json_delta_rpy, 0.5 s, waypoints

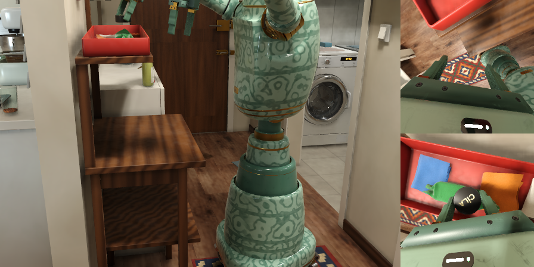R 587 18 1245, 42 19 -89, 43 -90 0, 56. L 412 241 1211, 18 0 -98, -63 -77 -12, 88. Base. Camera 609 1613 1324, -18 -93 -31, -98 19 0

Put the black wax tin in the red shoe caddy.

{"right": {"position": {"x": 70.3, "y": 26.5, "z": -16.3}, "rotation": {"roll": 0.0, "pitch": 0.1, "yaw": 0.5}, "grip": 0.40}, "left": {"position": {"x": -0.1, "y": 0.0, "z": 0.0}}, "base": {"forward": -0.1, "left": 0.0, "turn_left": 0.0}}
